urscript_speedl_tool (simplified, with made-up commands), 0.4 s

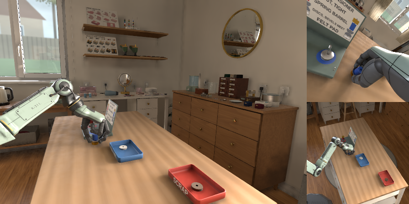R -256 318 784, 0 100 0, 97 0 25, 26, tips 20 33 148, 31 78 150, 8 78 150, -13 50 70. Base. Camera 345, 0 18 98, 100 -2 0

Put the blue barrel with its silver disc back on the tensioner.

speedl(in_tool([0.047, -0.005, -0.073, 0.00, 0.00, 0.10]), a=5)
rq_move(230)
set_thumb([-0.001, -0.008, 0.003])
set_index([0.001, 0.004, 0.001])
set_middle([0.000, 0.005, 0.001])
set_ring([0.000, 0.003, -0.005])
set_base([0.000, 0.000, 0.000])
